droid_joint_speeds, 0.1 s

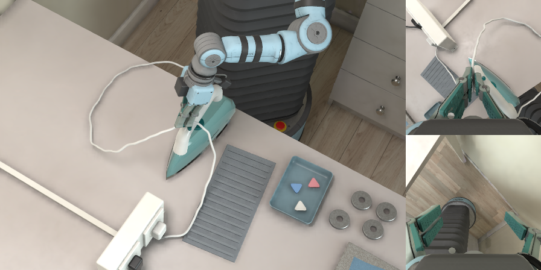R joints 34 0 81 0 -115 0, 454 -212 186, 0 0 -100, 0 -100 0, 120. L joints 6 56 94 48 -84 8, 385 497 210, 26 14 -96, 10 -99 -11, 5. Torso joints 450. Camera 620 1329 1623, -17 -48 -86, -97 24 5

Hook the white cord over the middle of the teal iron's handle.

[0.00, 0.00, 0.00, 0.00, 0.00, 0.00, 0.00, -1.00, 0.66, 0.83, 0.09, 0.43, 1.65, 1.00, 0.000]
